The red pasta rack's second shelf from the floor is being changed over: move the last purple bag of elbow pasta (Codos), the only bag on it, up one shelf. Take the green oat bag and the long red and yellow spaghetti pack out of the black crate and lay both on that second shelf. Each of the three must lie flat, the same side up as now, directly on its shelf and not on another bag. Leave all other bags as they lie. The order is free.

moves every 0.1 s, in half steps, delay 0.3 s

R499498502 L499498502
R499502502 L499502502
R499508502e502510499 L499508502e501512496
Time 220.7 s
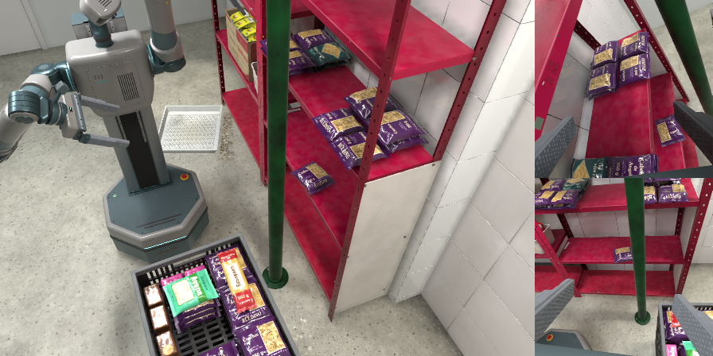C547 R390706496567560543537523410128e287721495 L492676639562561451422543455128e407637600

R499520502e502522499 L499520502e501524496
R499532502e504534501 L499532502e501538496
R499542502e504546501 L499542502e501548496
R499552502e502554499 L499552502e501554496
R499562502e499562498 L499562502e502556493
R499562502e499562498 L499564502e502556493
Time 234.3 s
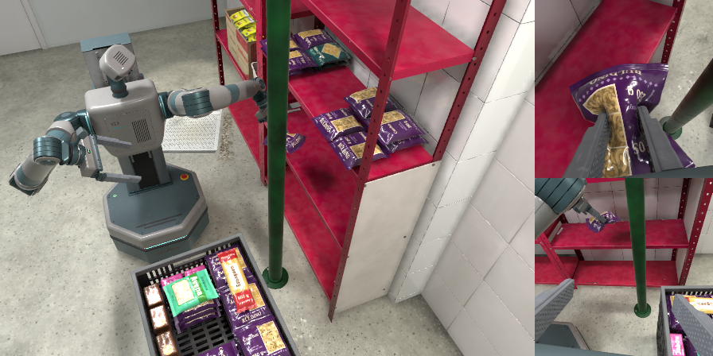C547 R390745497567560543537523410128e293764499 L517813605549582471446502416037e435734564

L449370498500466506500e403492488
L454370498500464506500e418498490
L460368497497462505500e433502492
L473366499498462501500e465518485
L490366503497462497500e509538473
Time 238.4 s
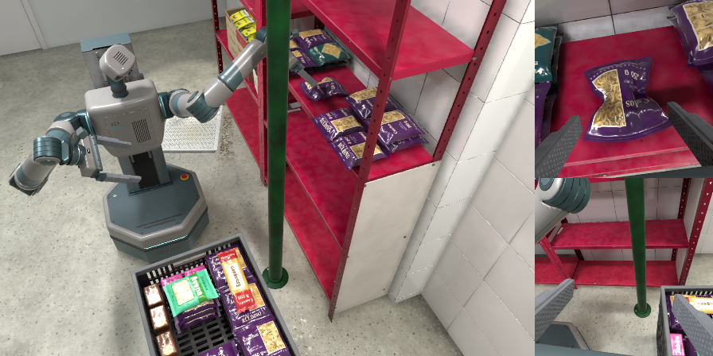C547 R390745496567560543537523410128e293764499 L538742617561575524536500407112e437737563

hold
hold
L499500502
hold
hold
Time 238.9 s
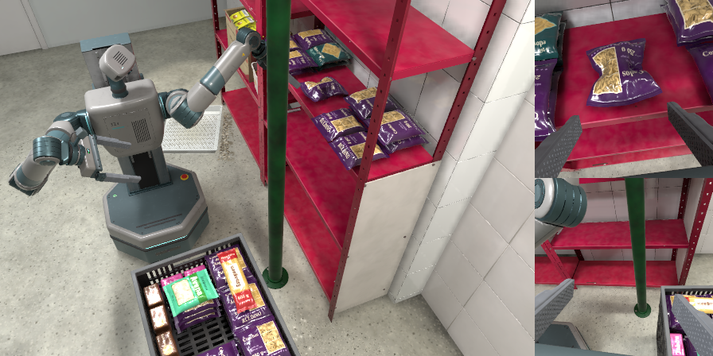C547 R390745496567560543537523410128e293764499 L524740611561575524536501407112e426738557

hold
hold
L499500504
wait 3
L490512493499508498503
L479526485499520498506
L465542472500532500500
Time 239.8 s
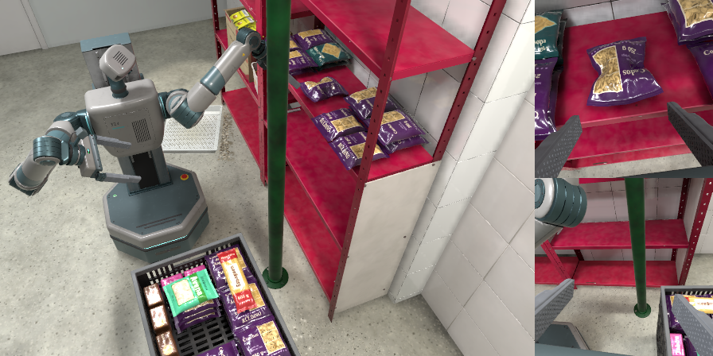C547 R390745496567560543537523410128e293764499 L524740611561576524536501407112e426738557

L457552466500540500504
L454558463500544500500
L454560461498546501504
L454560461498546501500e453510486
L454560461498546501500e478530479
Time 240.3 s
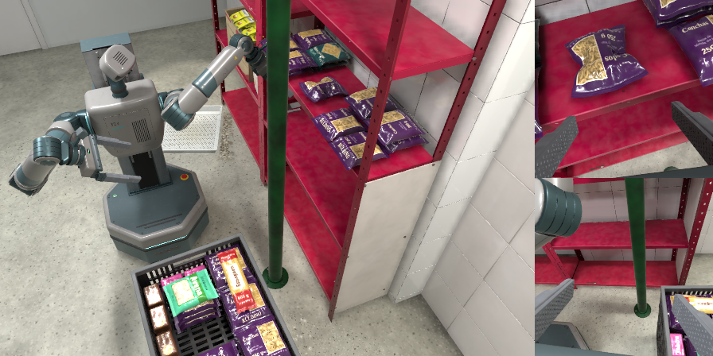C547 R390745496567560543537523410128e293764499 L518748606565575512517500402122e418739555

L456562461499546498500e499548473
L457560458498546499500e515554473
L457558458498548499500e514546477
L455556459498548499500e504528486
L455558459498548499500
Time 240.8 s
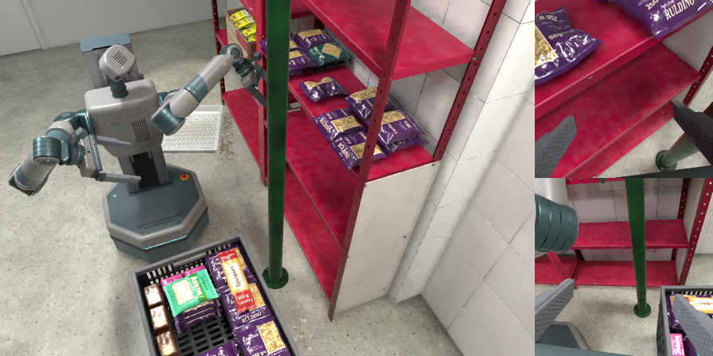C547 R390745496567560543537523410128e293764499 L508762598566575488483500401126e409742551

L455558459498546499500
L455556457498546499500
L455556457496546499500e481484505
L454556455496546499500e484480509
L454556455496546499500
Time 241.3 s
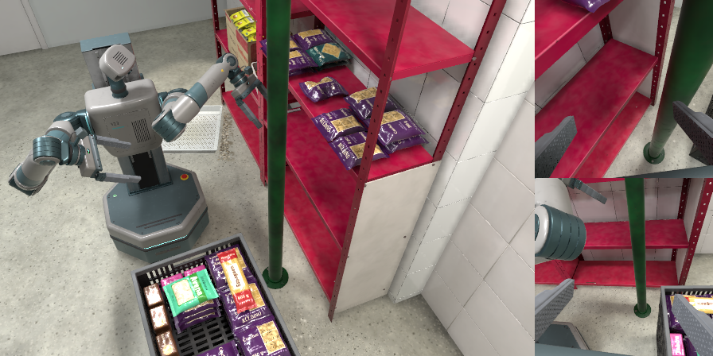C547 R390745496567560543537523410128e293764499 L499774588559573465450499414126e409747549

L452556453496548499500
L453558451496548499500e498488507
L452558449496546499500e486468516
L452556447496546499500e482452526
L449556444494546500500e483448528
